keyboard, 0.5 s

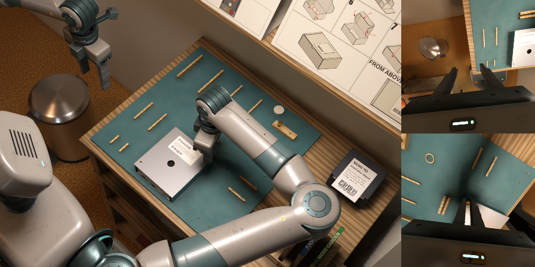R 63 1263 676, 0 100 0, -42 0 -91, 12. L -256 1146 853, 0 100 0, 75 0 -67, 72. Base. Camera 1331, 3 86 51, 100 -3 0

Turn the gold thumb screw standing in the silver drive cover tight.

R> r1 z15
